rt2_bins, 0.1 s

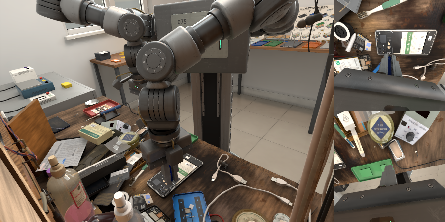R 367 -140 92, 0 0 -100, -42 -91 0, 0. L 590 32 43, 0 0 -100, -79 62 0, 8. Base. Camera 915 199 425, -80 -38 -47, -37 92 -11

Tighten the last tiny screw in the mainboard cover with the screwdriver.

0 128 128 128 128 128 128 255 128 128 128 128 128 166 255 128 128 128
